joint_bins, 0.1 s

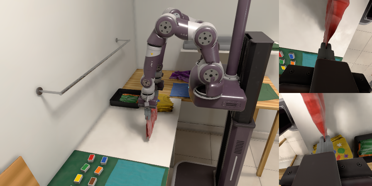R joints -32 39 13 116 -6 11 -52, 354 -9 937, 3 0 -100, 100 -1 3, 3. L joints 2 14 49 105 0 10 -92, 354 198 937, 3 0 -100, -100 0 -3, 3. Torso joints 801. Base. Camera 128 1053 1565, 26 -84 -48, -96 -27 -5

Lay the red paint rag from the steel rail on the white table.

130 134 128 122 131 128 123 11 128 136 128 121 127 128 129 0 128 128 128 128
